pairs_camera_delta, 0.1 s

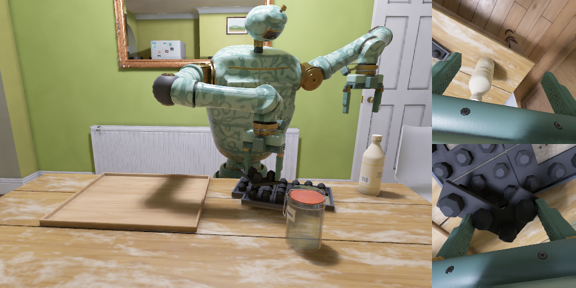R 137 85 792, 0 97 26, 85 14 -51, 83. L 517 -123 961, 0 97 25, 98 -5 19, 110. Base. Camera 1040, 0 -97 -25

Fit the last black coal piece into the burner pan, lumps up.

R: position x=+49 y=-1 z=+2 rotation rx=-0.5 ry=-15.8 rz=-4.7 grip=-10 | L: position x=+0 y=+0 z=+0 rotation rx=-0.1 ry=+0.0 rz=+0.1 | base forward=+0 left=+0 turn_left=+0.0
